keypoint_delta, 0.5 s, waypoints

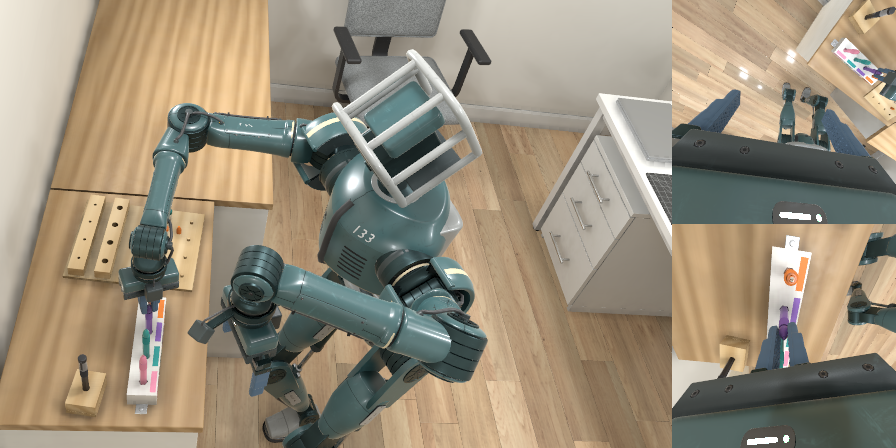R -155 1293 907, 0 100 0, 91 0 42, 12. L 39 978 612, 0 100 0, -43 0 91, 110. Base. Camera 1428, 14 72 68, 98 -19 0

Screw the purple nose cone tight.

R499501500516499527488499471 L499500500 B500500500
